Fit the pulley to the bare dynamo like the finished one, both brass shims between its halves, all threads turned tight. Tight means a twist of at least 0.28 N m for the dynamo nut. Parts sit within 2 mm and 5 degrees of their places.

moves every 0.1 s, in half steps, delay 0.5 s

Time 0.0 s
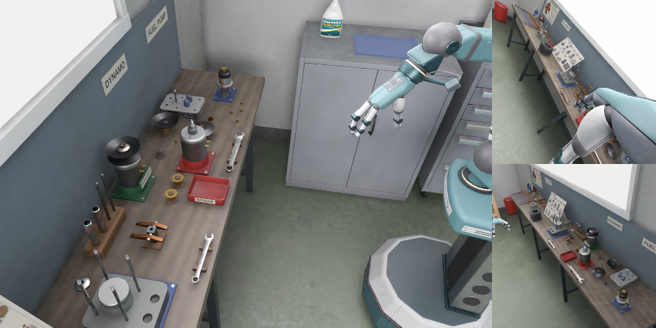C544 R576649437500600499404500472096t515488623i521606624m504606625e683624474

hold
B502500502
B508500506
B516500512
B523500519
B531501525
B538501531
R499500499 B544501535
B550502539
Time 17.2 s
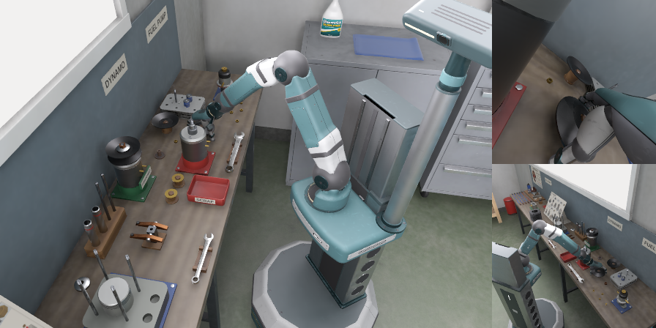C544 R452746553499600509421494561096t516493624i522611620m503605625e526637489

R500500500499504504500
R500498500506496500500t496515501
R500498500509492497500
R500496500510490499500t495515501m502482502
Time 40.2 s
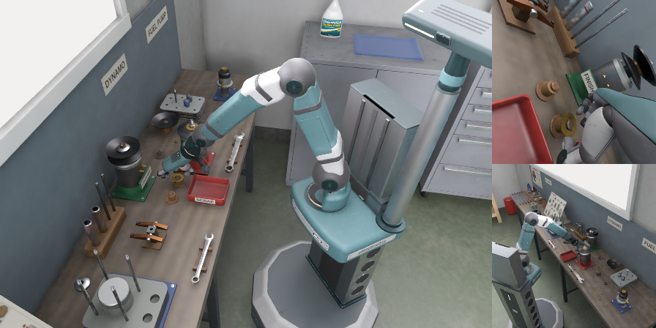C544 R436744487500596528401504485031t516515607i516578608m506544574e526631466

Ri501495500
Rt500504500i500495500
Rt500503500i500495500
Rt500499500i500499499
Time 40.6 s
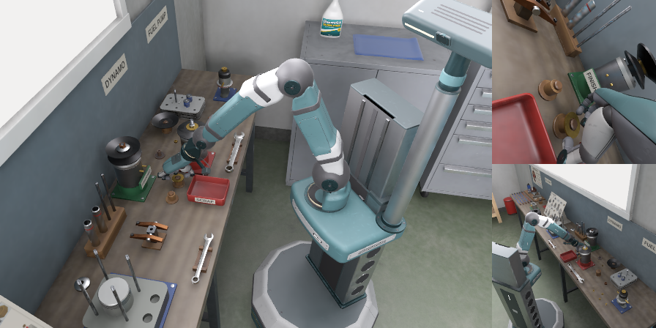C544 R436745487500596528401504485029t516516607i516577608m506544574e526631466

Rt500501500i500498499m500500499
Rt501504499i501496498m500500497
hold
Rt501505499i501494499m500500497
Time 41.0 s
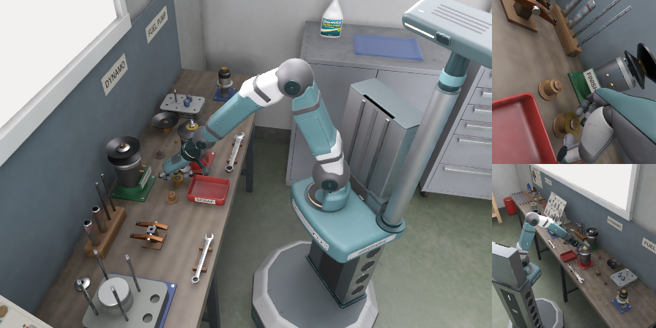C544 R436745487500596528401504485022t516520606i517572608m506544574e526631466

Rm500500497
Rt500505499m500500497
Rm500500497
Rt500504499i500496499
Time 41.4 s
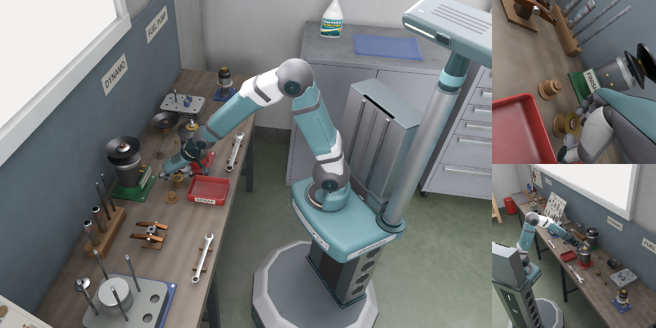C544 R436745487500596528401504485022t517521606i517571607m506544571e526631466

Rt500501500i500499500m500500501
Rt500499500i500501500
Rt499497500i500503500
Rt498496500i500503499
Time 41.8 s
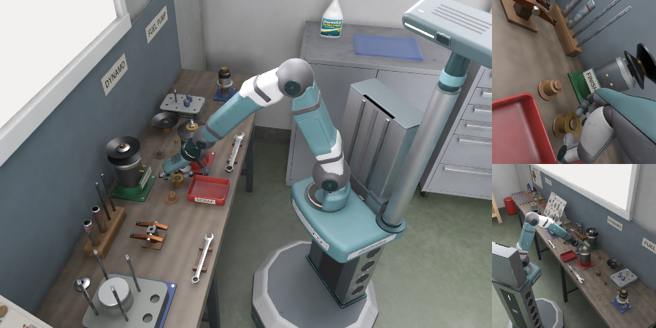C544 R436745487500596528401504485021t516521607i517571608m506544568e526631466

Ri500503500
Rt501499500m500500502
Rm500500503
Rm500500504
R500498500501500504500
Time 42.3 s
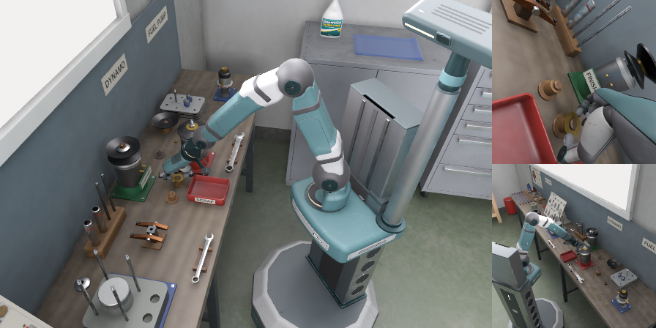C544 R436745487500596528401504485024t516519607i517573608m506544569e526631466

R500498500503498509500t501506500i500495500m500500502
hold
Ri500495500m500500501
Rt500499499i500499499
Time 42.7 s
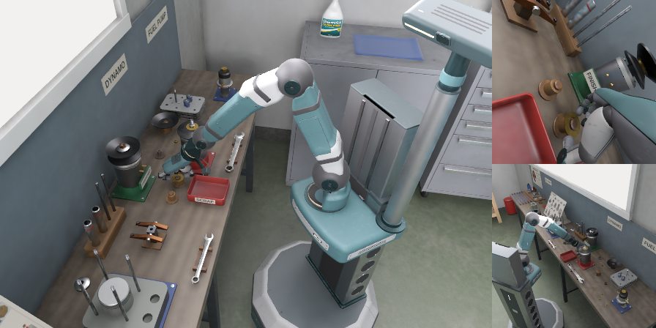C544 R436745487500596528401504485027t516517607i517576608m506544572e526631466

Rt500501499i501497499m500500499
Rt500503499i501495498m500500497
Rt500502499i500497499
Rt500504499i500496499m500500497
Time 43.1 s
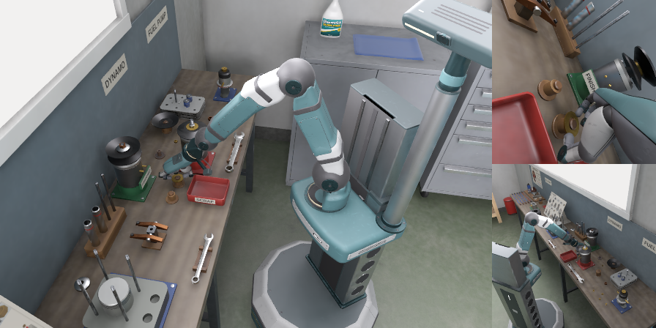C544 R436744487496596529401501484022t517521607i517572608m506543574e527631466

Rm500500497
Rm500500497
Rm500500497
R500498500
R500486500
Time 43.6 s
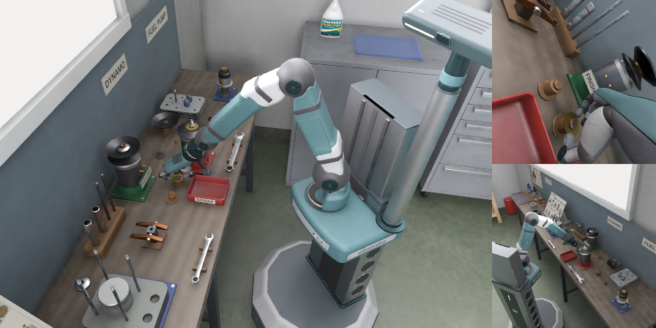C544 R436744487496596529401501485021t516521606i517571607m506544571e527631466

R500468500500502500500
R500448503494506500500
R501432507490512498500
R504416513487518498500
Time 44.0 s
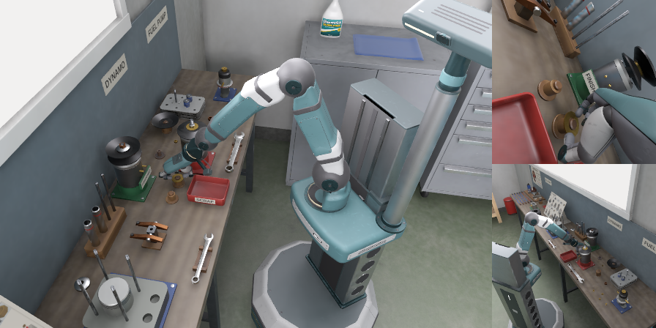C544 R436744487496596529401501485021t516521606i517571607m506544567e527631466

R509404521486522500500
R515402533486528500500
R519404543484530501500
R523414553486532503500
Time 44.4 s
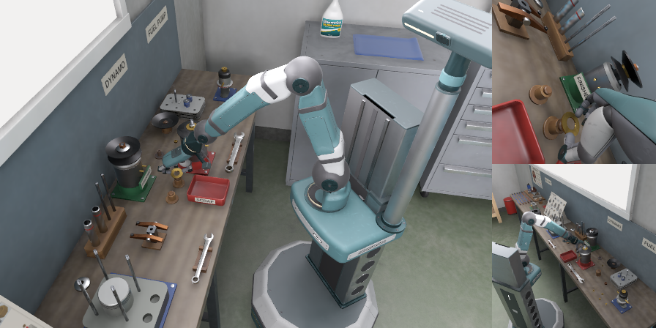C544 R436734487498597526401501489021t516522606i517571608m506544567e533628464

R527426560486534503500
R530440566487534501500
R530454566489532503500
R527472560493528504500
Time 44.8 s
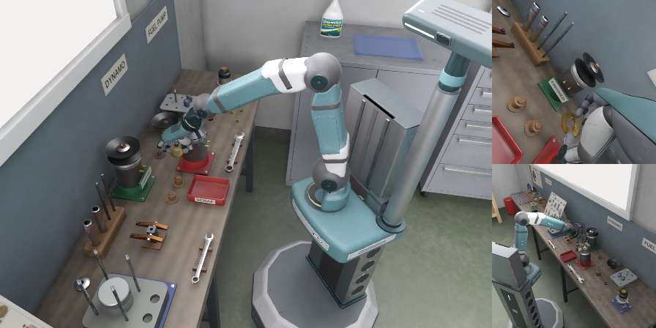C544 R439713493502599515400500509021t516522606i517571608m506544567e545625463

R526490553494522503500
R518506539496516501500
R511514526496512501500
R507512513
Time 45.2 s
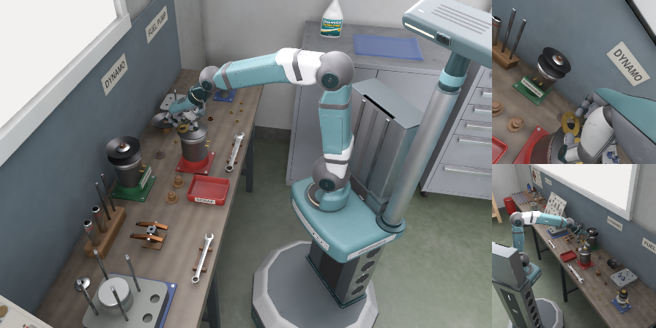C544 R445699505502600504406500534021t516522606i517571608m506544567e551624462

R503504506
hold
R501500501
R501502501503498500500
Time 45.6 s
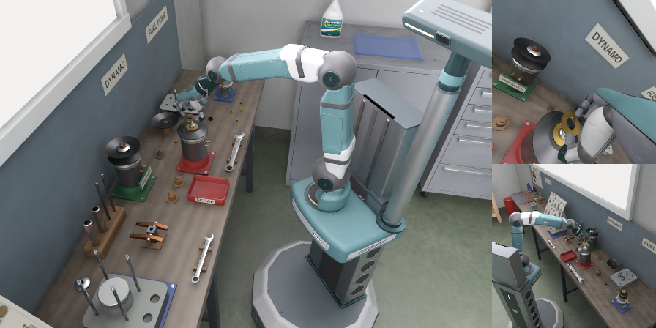C544 R449699513500600500412500547021t516522606i517571608m506544567e551624463

R500510503510488499500
R501520504516480496500
R501526504513484496500
R501526501
R500518500
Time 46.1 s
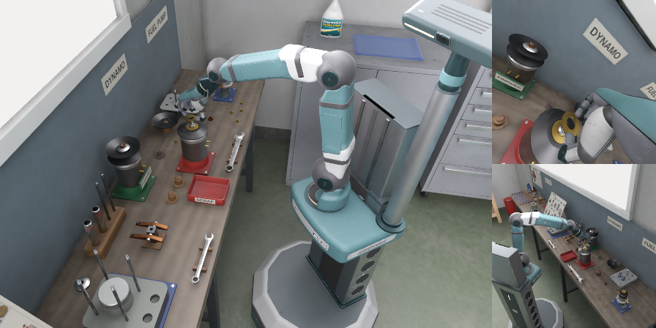C544 R449700514500600500412500547021t516522606i517571608m506544567e551624463

R499512499
R500510500
R500510500
R500508500
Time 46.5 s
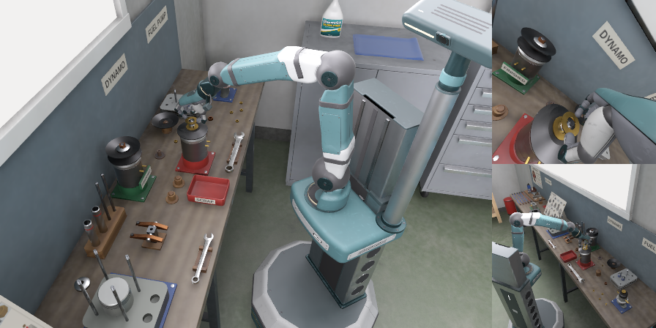C544 R449704515502600509407499537021t516522606i517571608m506544567e550624464

R500510500
hold
hold
hold
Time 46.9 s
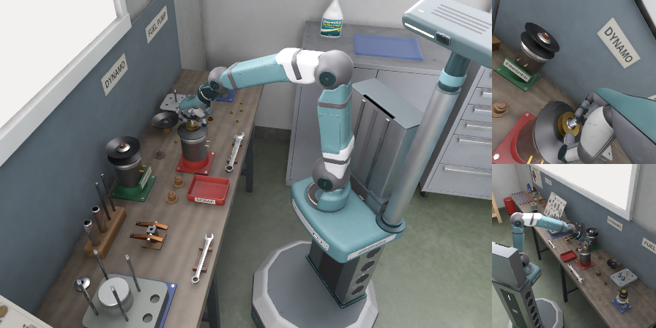C544 R449707515502600509407498537021t516522606i517571608m506544567e550624464

Rt500501500i500498500
Rt499500500i500499500
Rt500498500i500502500
Rt498496500i499505500
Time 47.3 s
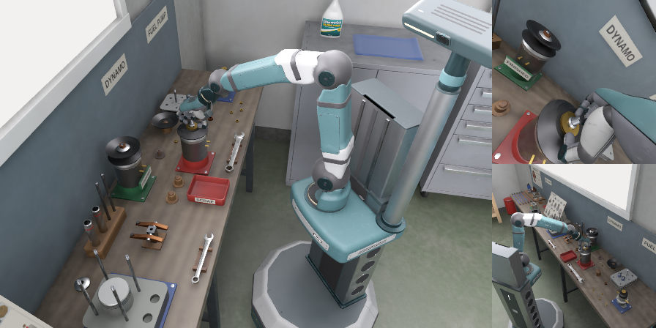C544 R449709515502600509407499537021t516522606i517571608m506544567e549625464

Rt499494501i499507500m500500502
Rm500500504
Rm500500505
Rm500500505
R500494500t501500500
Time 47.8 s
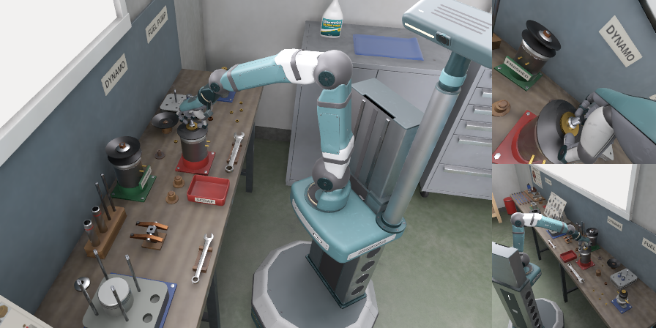C544 R449709515502600509407498537024t516520606i516573608m506544567e549625464

R500482500
R500470500
R500462500
R500460500
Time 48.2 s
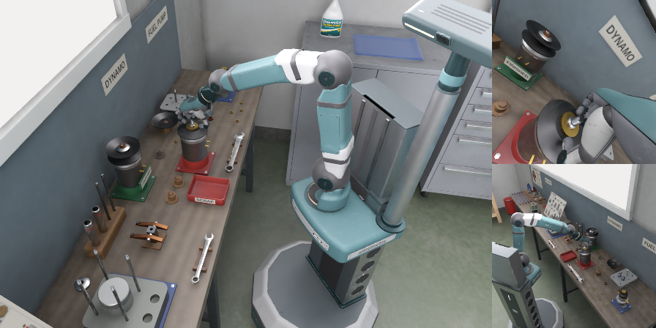C544 R449709515502600509407498537031t515515607i516578608m506543572e549625464

R500464500
R500476500500500500500
hold
hold
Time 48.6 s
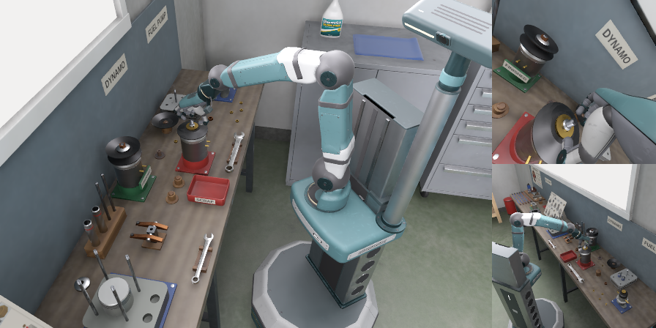C544 R449703515502600509407499537030t516515607i516578608m506543574e551624463

hold
Rt500499501i500502501m500500501
Rt501491508i500512504m499504512
Rt501476512i502533505m498527535
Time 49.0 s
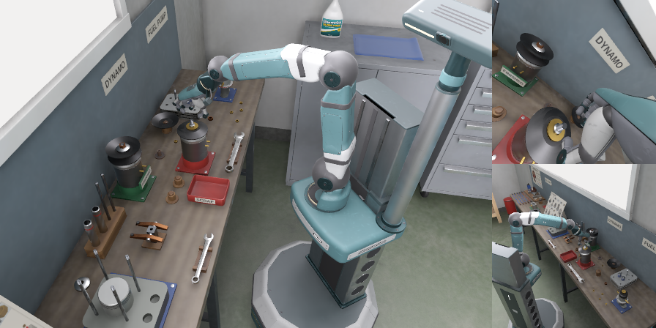C544 R449697515502600509407498537030t516515607i516578608m506543574e552624463

Rt500462506i503542500m498565538
Rt498459492i505536495m499578520
Rt497472488i504519494m500556501
Rt499486490i503508496m500526493
Rm500511495
Rt501498497
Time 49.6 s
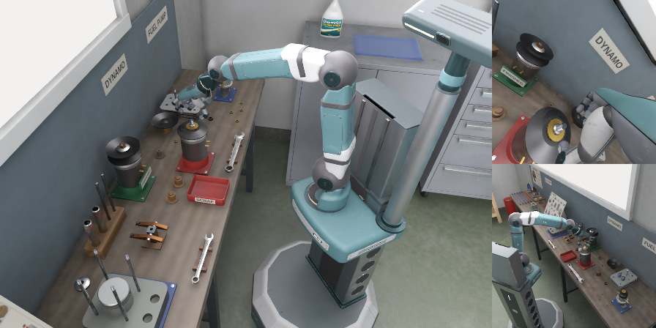C544 R449697515502600509407498537064t517499618i516602614m505556600e552624463

R499492501t500499499
R497480503
R488478517503502506500
R474488536507506513500
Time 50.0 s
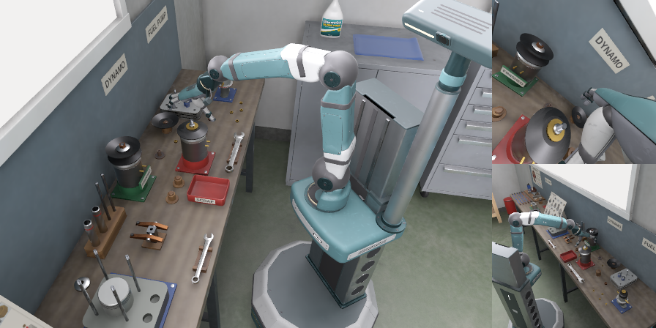C544 R449697515502600509407498537096t515465608i521629607m504626611e552624463

R461502554509508521500t500505505i500495505m500495505
R454512564514508526500
R451518570515508527500i500495505m500494505
R448524575516508529500t500503503i500494504m500495504
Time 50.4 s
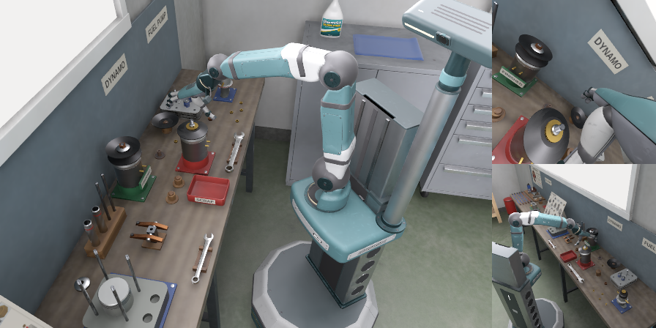C544 R448694517500600510407496538096t515463606i521630607m504630608e552624463

R446534580514508523500t500503502i500496503
R443542580511506514500t500503502
R443552577506504503500t500501500m500499500
R446562574500504494500t500502501i500496502m500497501
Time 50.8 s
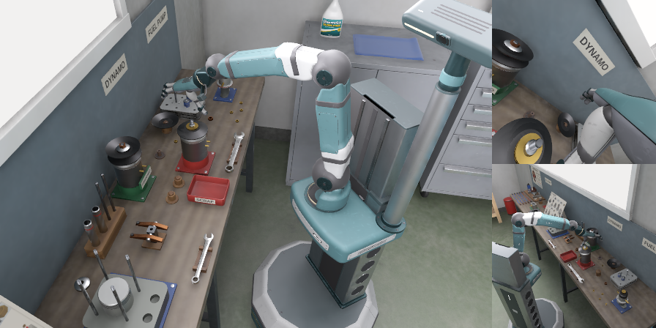C544 R439695528486598517411480542096t515468611i521626611m504626613e545625468

R452570566495502486500t500500499i500499500m500499500
R459578556491500479500t500502501i500498501m500499501
R468580542491498476500t500501500i500502499m500501500
R478574526492496480500t500500501
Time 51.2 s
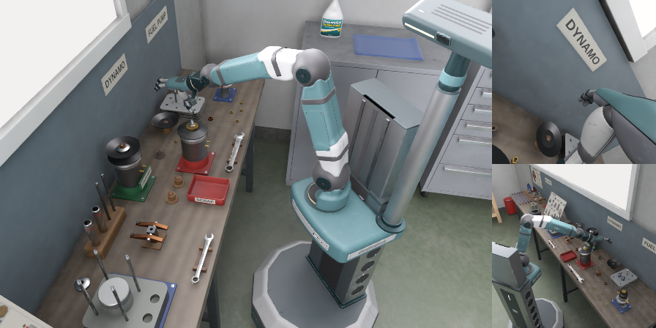C544 R427703545475593526417465544096t515471613i521621615m504622616e531631478

R488560514495496486500
R496544507496498490500t501500500
R499528501
Rt500501500
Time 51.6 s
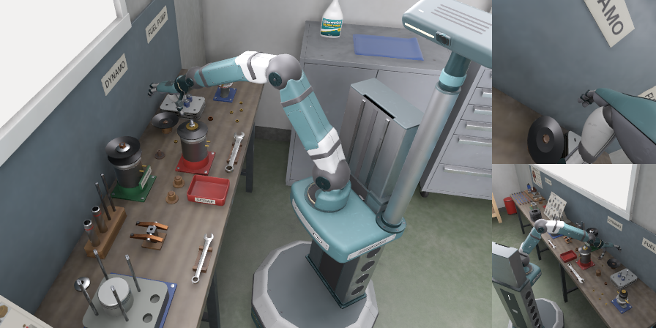C544 R417719558488597521414479546096t515472613i521619615m504621616e516644490

hold
R500500500
hold
R500508500
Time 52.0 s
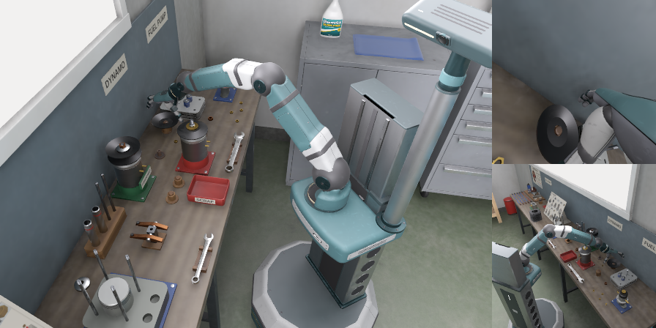C544 R415731561497599517411490545096t515472614i521621615m504621616e511650494

R500522500
R500532500
R500534500501498499500
R500528500
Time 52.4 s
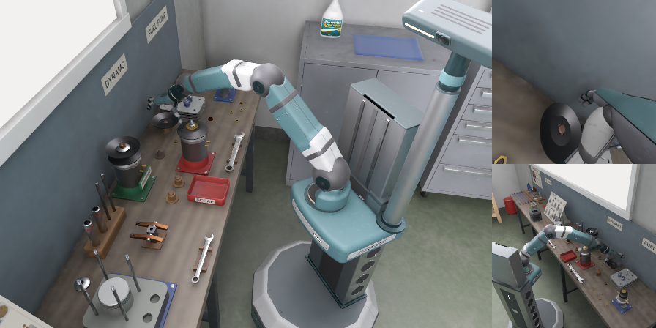C544 R415732561497599517411490545096t515473614i521621615m504621616e511650494

R500522500500500500500
R500514500
R500506500
hold
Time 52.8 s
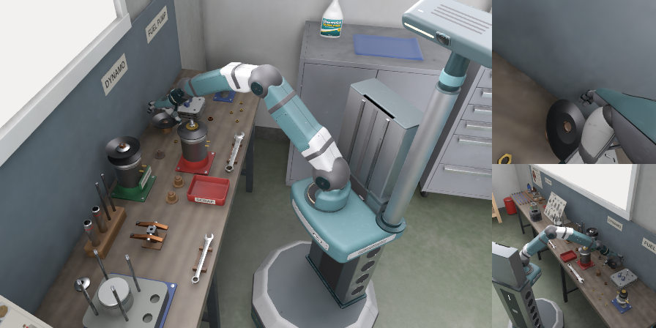C544 R415738561497599517411490544096t515473614i521621615m504621616e509652495

hold
Rt500505504i500495504m500495504
hold
Rt500504503i500494504m500494504
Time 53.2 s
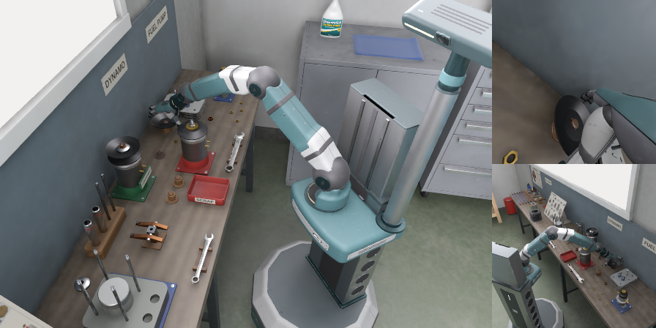C544 R415742561497599517411490544096t515473614i521621615m504621616e508653496

Rt500502501i500493504m500494504
Rt500502500i500498501m500494503
Rt500502500m500494503
Rt500503502m500494503
Rt500503502m500495502
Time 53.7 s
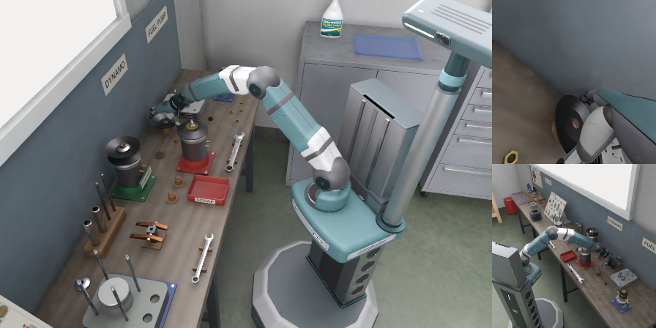C544 R415741561497599517411490544096t515477618i521616618m504616620e508653496

Rm500495501
Rt500506503m500495500
Rm500495500
Rt500502501i500498501m500499500
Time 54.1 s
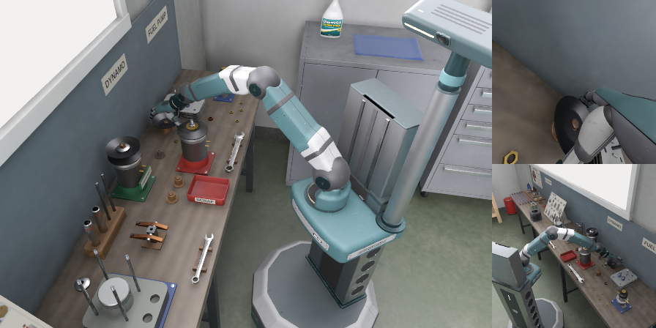C544 R415741561497599517411490544096t515480619i521614619m504609624e508653496

Rt501511502i500491503m500496501
Rt501523504i499484505m500492501
Rt500530504i499480505m500488501
Rt500525503m500488501
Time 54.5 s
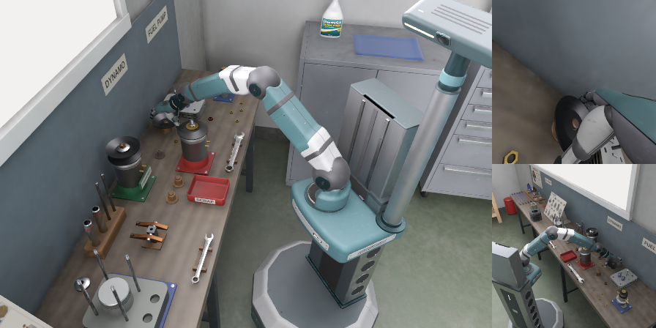C544 R415741561497599517411490544096t515483621i521615619m504604625e508653496

Rt500523503i500482505m501488501
Rm501488501
hold
hold
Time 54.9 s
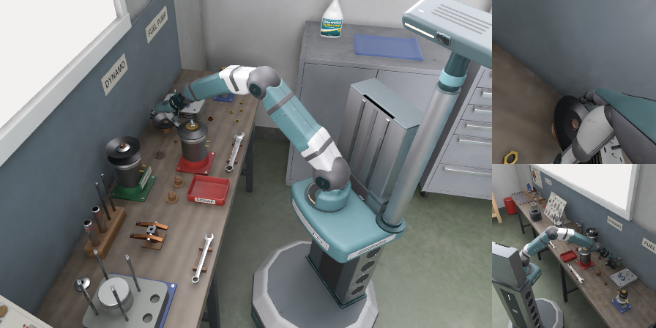C544 R415741561497598517411490544096t515492622i521609621m504602625e508653496

hold
hold
R501504501
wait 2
Rt499521502i499481505m501486501
hold
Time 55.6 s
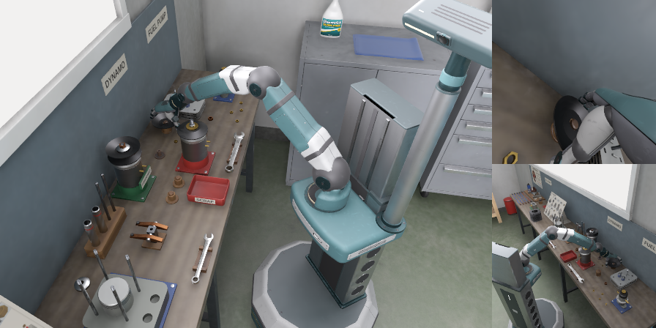C544 R415741561497598517411490544096t515493623i521610621m504602625e508653496

hold
hold
Rt498520502i499479506m502483501
hold
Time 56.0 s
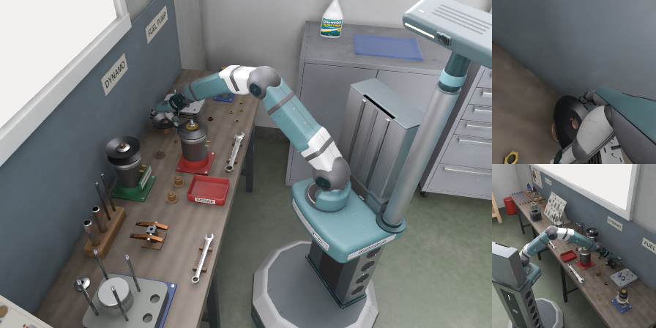C544 R415741561497598517411490544096t516493623i521611620m503604625e508653496

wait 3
R500502503499502501500
R500500503497504503500t497519502i499478506
R501498501497504503500
R501496501499504504500
R501494501499504504500
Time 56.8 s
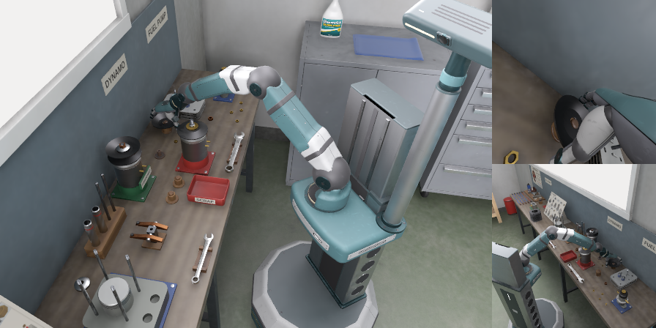C544 R415741561497598517411490544096t515493624i521613620m504604625e508653496

R501494501499504504500
R501494501
R501494501499502501500
R500496500499502501500
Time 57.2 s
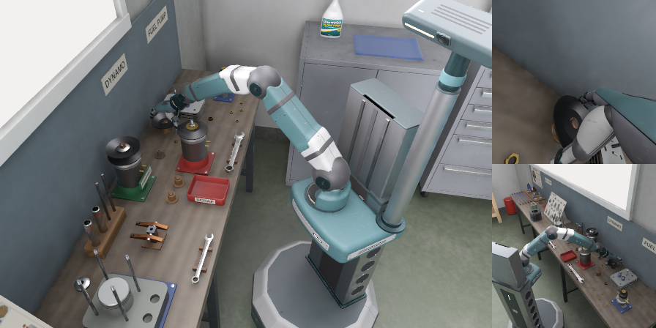C544 R415741560496599515412489547096t515493624i522612620m504604625e509653496

hold
hold
R501484499
R504464499
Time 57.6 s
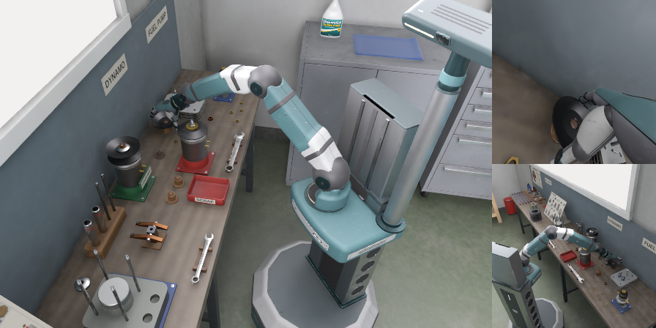C544 R415740561494599515414487549096t515492623i522612620m504604625e509652495

R507444496499502501500
R516432490
R531422481499502501500
R546416470497504500500t498518502i498478506m502482502
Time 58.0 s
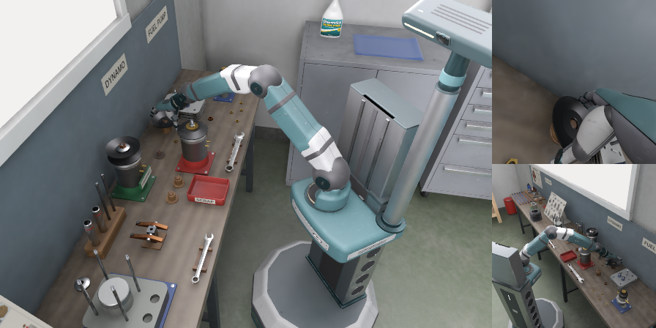C544 R415740561493599514414487550096t515492623i522612620m504604625e510652495

R556420457
R560428447497502500500
R563436439
R562444432497500500500
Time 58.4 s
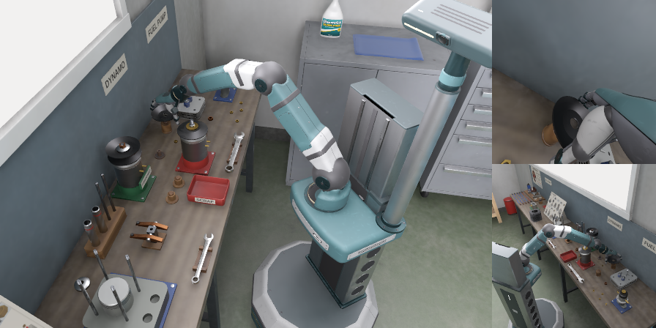C544 R418727559493599514415487551096t515492623i522612620m504604625e516644491

R559450423497498500500
R555456416497496500500
R551466412497494500500
R544474410496492499500
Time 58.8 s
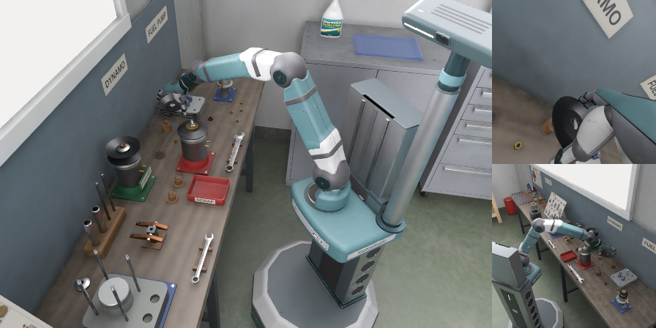C544 R430711549492599512416487553096t515492623i522612620m504605625e530632480

R531484417496492499500
R523494428497492500500
R512504446497494500500
R505510465497496500500t498517502i497477506m502481502
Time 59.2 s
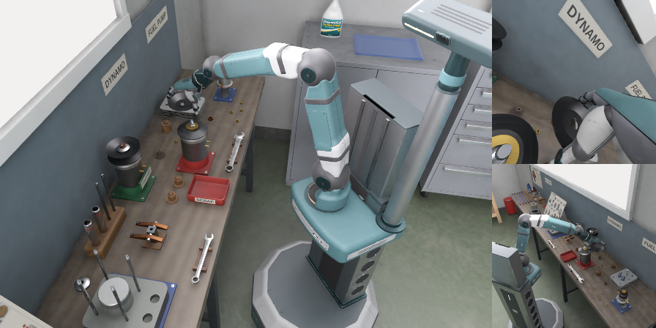C544 R443700532490599510415486551096t515492623i522612620m504605625e546625467

R500510483
hold
R500498497
hold
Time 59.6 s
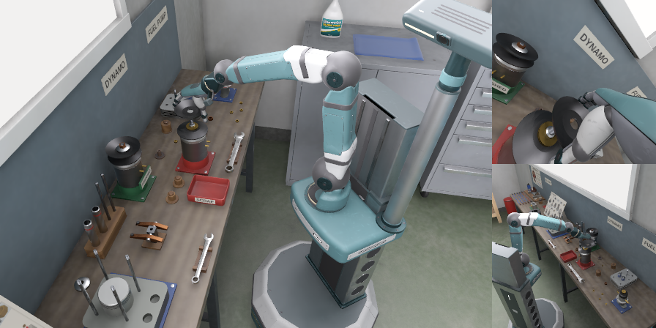C544 R450698516490599508412487546096t515492623i522612620m504605625e556624460

R499500499
R499510499499500501500
R500520497499502501500
R500526500499502501500
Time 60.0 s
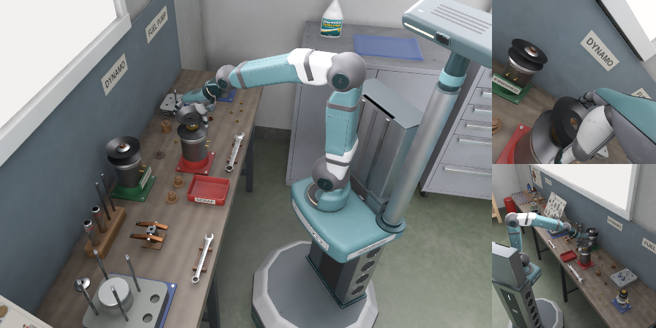C544 R450699513490599507412488545096t515492623i521612621m504604626e557624460

R500524500
R500518500
R500510500
R500506500
